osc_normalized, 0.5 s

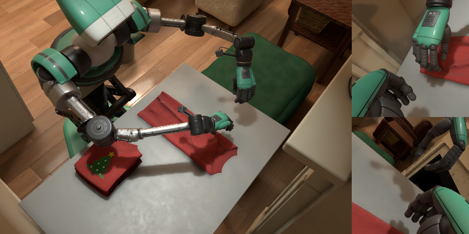R 660 96 852, 16 20 -97, 16 96 22, 29, tips 15 24 125, 21 69 125, 4 69 125, -13 69 121, -28 71 109. L 646 237 918, -1 -5 -100, -74 67 -3, 29, tips 15 -25 124, 21 -68 125, 4 -69 125, -13 -69 121, -28 -71 109. Base. Camera 897 -595 1952, -31 47 -83, 79 61 5

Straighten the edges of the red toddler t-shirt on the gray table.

[0.062, -0.185, 0.081, 0.047, 0.112, -0.337, 0.39, 0.000, 0.000, 0.000, 0.000, 0.000, 0.000, 0.000, 0.000, 0.000, 0.000, 0.000, 0.000, 0.000, 0.000, 0.000, 0.157, -0.138, -0.047, -0.056, 0.010, 0.125, 0.40, 0.000, 0.000, 0.000, 0.000, 0.000, 0.000, 0.000, 0.000, 0.000, 0.000, 0.000, 0.000, 0.000, 0.000, 0.000, 0.000, 0.000, 0.000]
